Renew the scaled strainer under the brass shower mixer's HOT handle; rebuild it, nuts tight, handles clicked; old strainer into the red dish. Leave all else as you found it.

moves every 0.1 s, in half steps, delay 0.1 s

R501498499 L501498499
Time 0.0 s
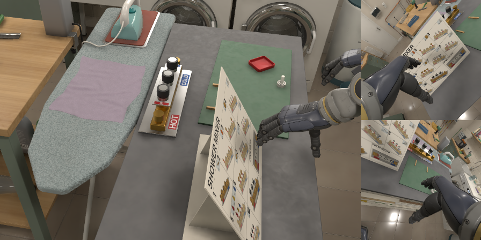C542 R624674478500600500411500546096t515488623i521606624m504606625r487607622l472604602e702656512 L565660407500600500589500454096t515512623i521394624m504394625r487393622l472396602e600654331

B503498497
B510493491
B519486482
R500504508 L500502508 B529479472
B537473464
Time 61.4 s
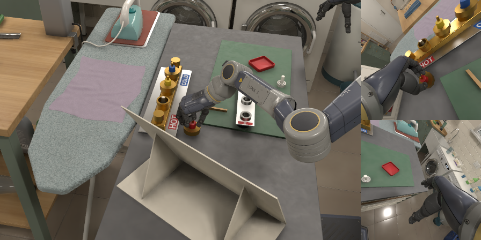C542 R643674570500600500435500576096t515488623i521606624m504606625r487607622l472604602e728656573 L516714483500600500598500481021t515474624i524437625m506438626r490457556l478458551e572651404

L501496499t500499500r500502507l501502505
L501476499r500501504l500500503
L501454501r500500503l500500503
L496438507r500500502l500500502e486466505
L481434518r500500502e478460521
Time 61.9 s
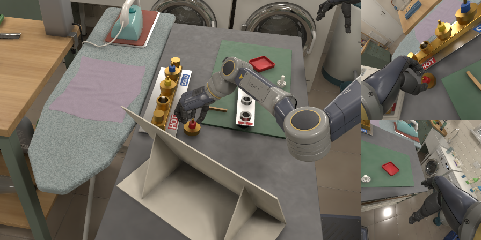C542 R643674570500600500435500576096t515488623i521606624m504606625r487607622l472604602e728656573 L516709483500600500598500481027t515475624i524433625m506432626r490459563l478460557e572649404

L454446542r500500502l500500501e469468552
L430466565l500500501e463476583
L421480574r500501501e467482596
L428490567
L453510543l501501501
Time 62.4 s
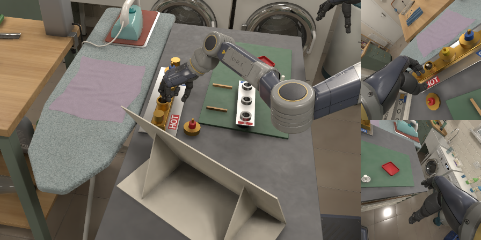C542 R643674570500600500435500576096t515488623i521606624m504606625r487607622l472604602e728656573 L502698495500600500598499481027t515475624i524433625m506432626r490459566l478460559e564641419

L478530521
L493534504
L499526499
L501516499
hold
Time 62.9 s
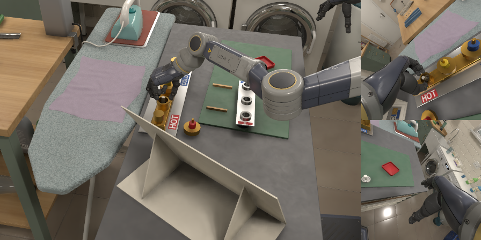C542 R643674570500600500435500576096t515488623i521606624m504606625r487607622l472604602e728656573 L495704502500600500598500481027t515475624i524433625m506432626r490460566l479461560e563644430

Lm501500500
Li500499500
Lt500496500i500504500m500504500
Lt500495500m500505500
L503500497t500495500i500505500m500505500
Lt500496500i500505500m500505500
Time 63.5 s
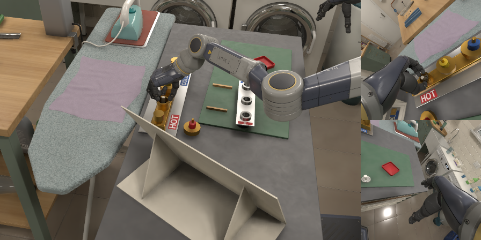C542 R643674570500600500435500576096t515488623i521606624m504606625r487607622l472604602e728656573 L495704502499600500598500481021t515471624i524435625m506436625r490460566l479461560e563645430

Lt500496500i500505500m500505500
Lt500496500i500506500m500505500
Lt500499500i500501500m500501500
Lt500493498i499502499m500502499r500500499l500500499
Lr500499498l500500498
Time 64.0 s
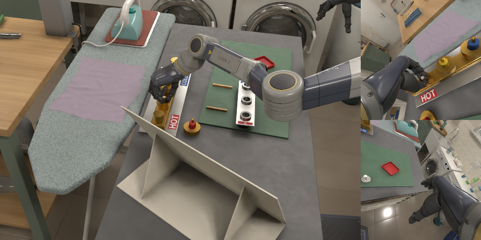C542 R643674570500600500435500576096t515488623i521606624m504606625r487607622l472604602e728656573 L495704502500600500598500481010t515467625i524442626m506442625r490460566l479461560e563645429

Lm500501499r500500497
Lt501493498i500503499m500502499r500500498l500499498
Li500504499m500504499r500499498l500499498
Lt501494498r500499498l500499498
Lt501492498i499504499r500499498
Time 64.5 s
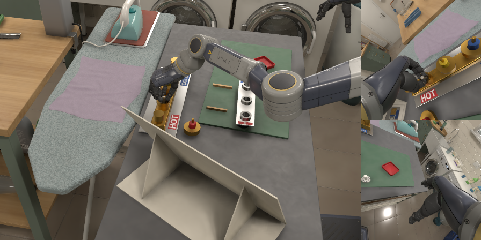C542 R643674570500600500435500576096t515488623i521606624m504606625r487607622l472604602e728656573 L495704502500600500598500481005t515464624i524443625m507444624r490460563l479460557e563645429

Lt501491497i499505498m499504498r500499498l500500498
Lt501490497i499506498m499505498
Lt501489497i499507498r499500498
Lt501488496m500505498l500499499
Lt501487495i498508497m500505497r500500498
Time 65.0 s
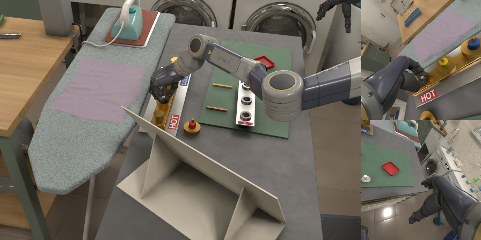C542 R643674570500600500435500576096t515488623i521606624m504606625r487607622l472604602e728656573 L495704502500600500598500481003t516462623i524443625m506446624r490458560l478460554e563645429

Lt501486495i498510496m500507497r500499498l500499499
Lt501485495l501500498
Lt501486495r500499498l501500498
Lm500506497
Lt500488496i497509497m500505497l500499499
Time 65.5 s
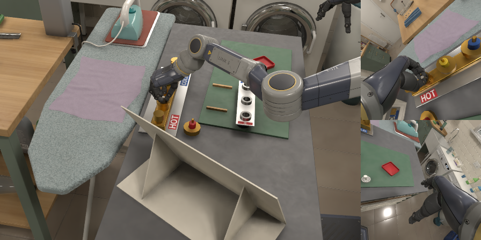C542 R643674570500600500435500576096t515488623i521606624m504606625r487607622l472604602e728656573 L495704502500600500598500481002t516462623i525444625m506446624r490458557l479459552e563645429

L503494500t500489496i497508497
L503480500t500492498i498507498m499503499
L503462500t500495498i499505498m500502499
L503452497i499506498e494476500
L503450497t500495498m500501499e494472500
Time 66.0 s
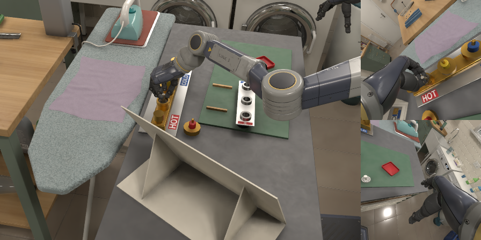C542 R643674570500600500435500576096t515488623i521606624m504606625r487607622l472604602e728656573 L495701502500600500598500481003t515462624i524443625m506446624r490457556l478458551e563643429

L503450500t500494498e496472501
L503448500t500492498m500502499
L504448499t500491498i498506498m500503499
L510448504500504500500
L534462523500510500500i498507497
